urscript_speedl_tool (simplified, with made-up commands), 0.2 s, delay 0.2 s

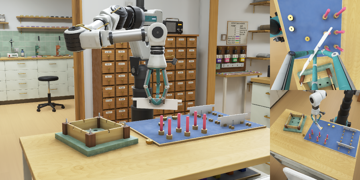R 93 255 1265, 0 100 0, -17 0 -99, 1, tips 0 -10 199, 4 2 199, -5 2 199. Base. Camera 1145, 0 16 99, 100 0 0

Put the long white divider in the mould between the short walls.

speedl(in_tool([-0.199, 0.199, -0.014, -0.01, 0.02, 0.54]), a=5)
rq_move(255)
set_thumb([0.000, 0.000, 0.000])
set_index([0.005, -0.001, 0.004])
set_middle([-0.006, 0.001, 0.000])
set_base([0.000, 0.000, 0.00])
